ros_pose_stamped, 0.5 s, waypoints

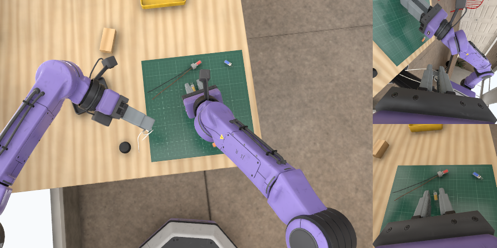R 697 39 32, 59 25 -77, 39 -92 0, 24. L 562 146 194, -30 -81 -50, -17 -47 87, 16. Camera 439 46 997, 16 1 -99, 7 -100 0
right_pose: {position: {x: 0.6972, y: 0.0392, z: 0.0321}, orientation: {x: -0.922, y: -0.185, z: -0.333, w: 0.067}}
right_gripper: {position: 0.0236}
left_pose: {position: {x: 0.5619, y: 0.1465, z: 0.1940}, orientation: {x: 0.853, y: -0.150, z: -0.088, w: 0.492}}
left_gripper: {position: 0.0162}

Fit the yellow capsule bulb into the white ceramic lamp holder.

right_pose: {position: {x: 0.6966, y: 0.0392, z: 0.0177}, orientation: {x: -0.922, y: -0.185, z: -0.334, w: 0.067}}
left_pose: {position: {x: 0.5619, y: 0.1466, z: 0.1939}, orientation: {x: 0.853, y: -0.150, z: -0.087, w: 0.492}}
left_gripper: {position: 0.0000}
